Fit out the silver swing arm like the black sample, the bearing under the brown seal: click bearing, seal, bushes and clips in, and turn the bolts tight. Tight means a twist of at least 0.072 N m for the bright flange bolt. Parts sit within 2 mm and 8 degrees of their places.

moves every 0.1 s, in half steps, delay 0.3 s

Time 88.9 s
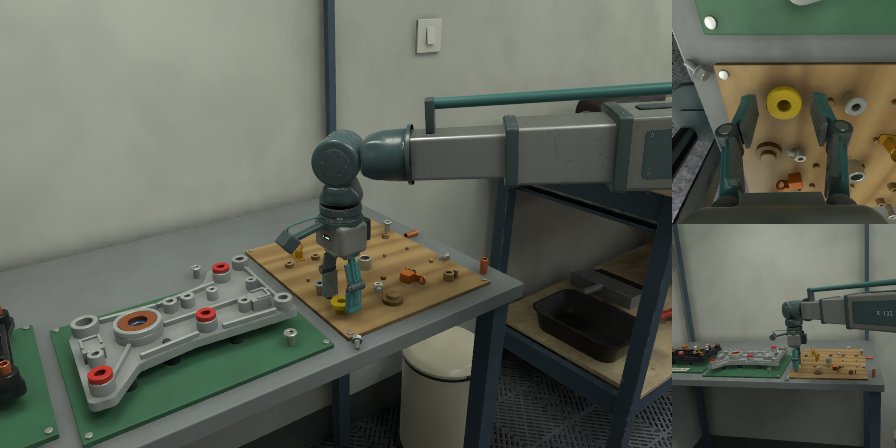C523 R500610436500600500441500581050e525551430

hold
hold
hold
hold
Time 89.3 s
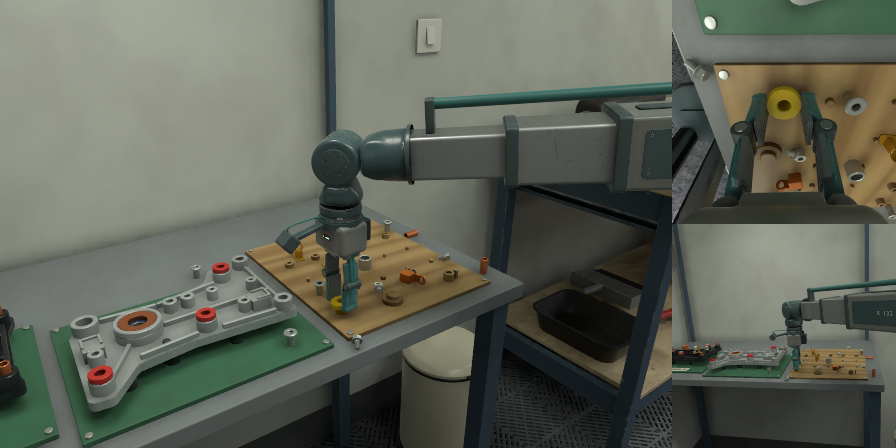C523 R500610436500600500441500581031e525551430

hold
R500488500
R496470500
R486440496
R469416490
R434410480
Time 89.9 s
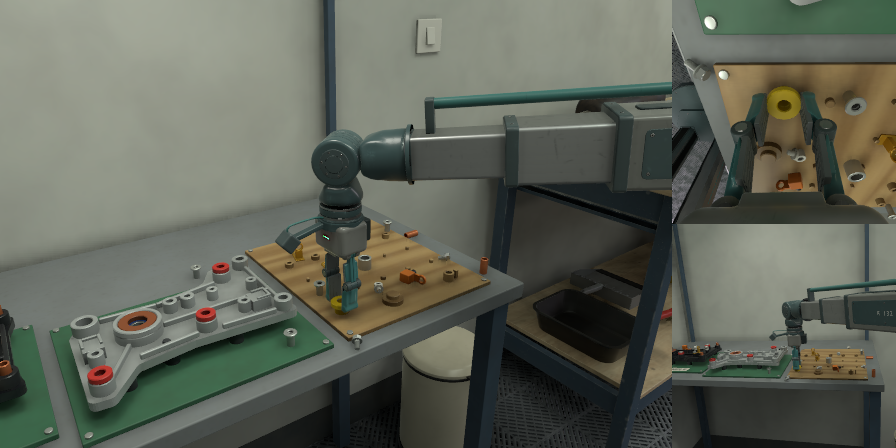C523 R500610436500600500441500581030e525550430

R399420470
R369446463500502500500
R354470457
R346488456
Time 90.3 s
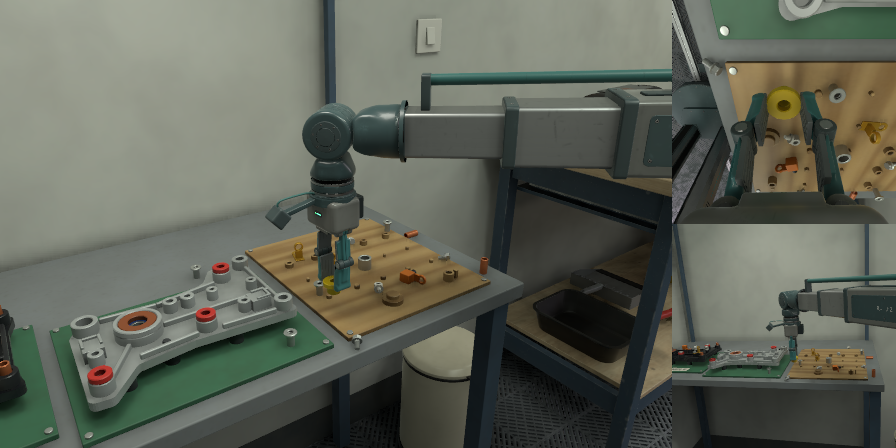C523 R494596434500600500442500581030e516538428

R344496454
R344500454500502502500
R344502454
R344502454
